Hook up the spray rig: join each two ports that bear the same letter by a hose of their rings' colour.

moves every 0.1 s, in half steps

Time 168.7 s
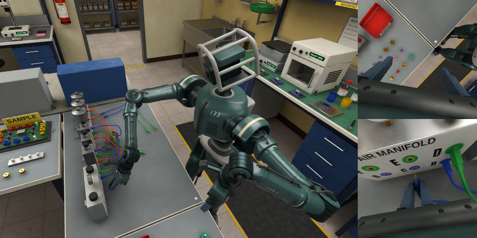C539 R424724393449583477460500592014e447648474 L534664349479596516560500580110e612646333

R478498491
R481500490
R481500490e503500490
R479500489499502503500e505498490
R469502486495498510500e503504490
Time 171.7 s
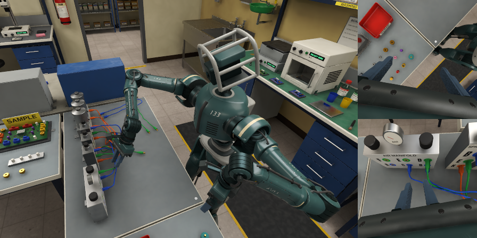C539 R430698412458584464435501576027e444632499 L534665349479596516560500580110e612646333

R541498613501448497500
R545516618503446497500
R546524619503446497500
R546526619501446497500
R545528622501446497500
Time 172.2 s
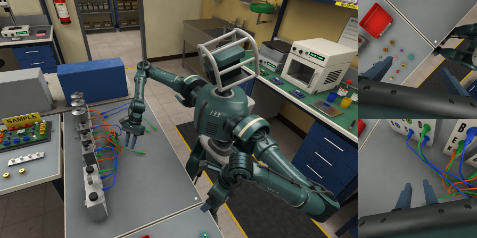C539 R442702442480584450407500538027e453637539 L534664349479596516560500580110e612647333

R547528621501444497500
R547526621502444499500
R547526621502446499500
R547526623502446499500
R546526624502444499500
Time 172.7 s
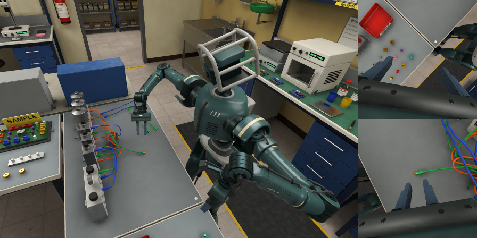C539 R454708474505585448401500490027e481651568 L534664349479596516560500580110e612647333

R544526626504444499500
R546530626504446499500
R546534624502446499500e586520524
R541542617502450499500e572518516
R537546606502454499500
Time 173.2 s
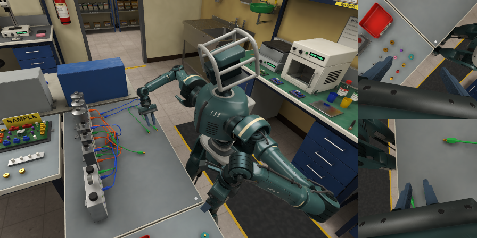C539 R464717504527586457416499446027e505658576 L534664349479596516560500580110e612646333

R528542581502466499500
R518532555502478499500
R508518527502488499500
R503508509
R501502502
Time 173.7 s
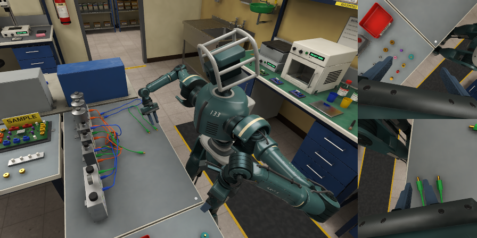C539 R468722514533586462424500435027e509658577 L534664349479596516560500580110e612646333

hold
R500502500500502500496
R498516501501502502500
R496532501
R496544501e486506497
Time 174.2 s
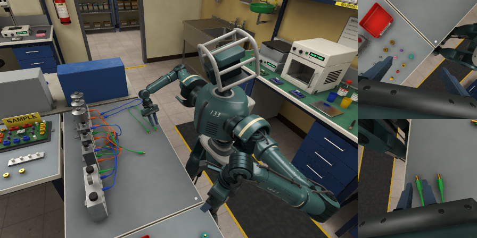C539 R467727514532586462424500435023e509658577 L534664349479596516560500580110e612646333

R498546501
R499538503
R501526502e485488499
R500514500e489490500
R502508499503500501477
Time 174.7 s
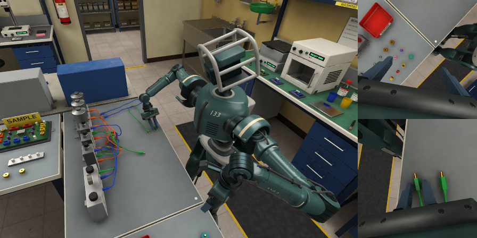C539 R467733514532587461424499435023e505657576 L534665349479596516560500580110e612647333

hold
hold
hold
hold
hold
R501490502
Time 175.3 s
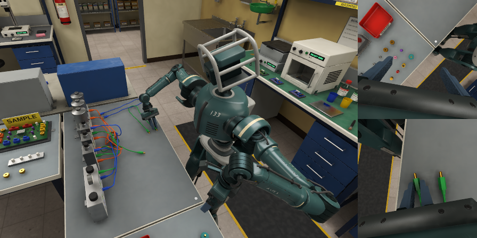C539 R467733514532587462424499435014e505657576 L534665348479596516560500580110e612647333

R497468499500502500500
R492438490499510503500
R489416483501522502500e531504503
R480404469500538500500e529510502
R471404457499552498500e518506502
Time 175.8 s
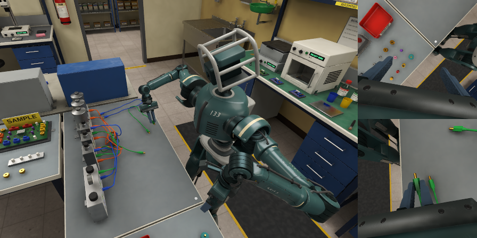C539 R464714510522587457412499452014e511658577 L534664349479596516560500580110e612647333

R464420449499562498500e504502500
R463440445500568500500e497502499
R460464444500570500500e492500501
R460482444498572501500e482494498
R459494447498574501500e473490497
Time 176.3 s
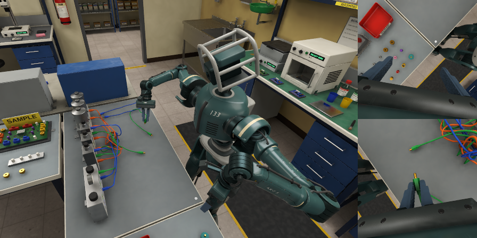C539 R454703496493587452401499512014e509657577 L534664349479596516560500580110e612647333

R457498448500574500500e456486495
R448500447500570500500e426484485
R434500441500568500500e399482475
R415502437500564500500
R401506434500560500500
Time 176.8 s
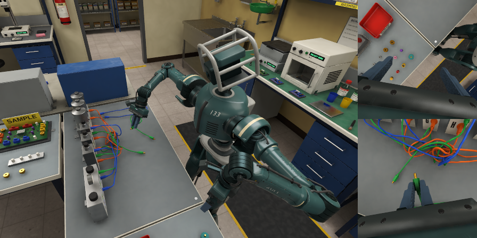C539 R437703480467587464425499566014e487652571 L534664349479596516560500580110e612646333

R395516434500554500500
R391522436498548501500
R392530439499542503500
R398532444501536502500
R412532453500528500500
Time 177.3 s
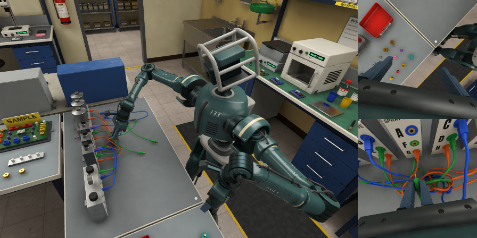C539 R410709464456587478454499589014e458645548 L534664349479597516560500580110e612646333

R427530465500518500500e457494435
R451524482500510500500
R471516491
R489508498
hold
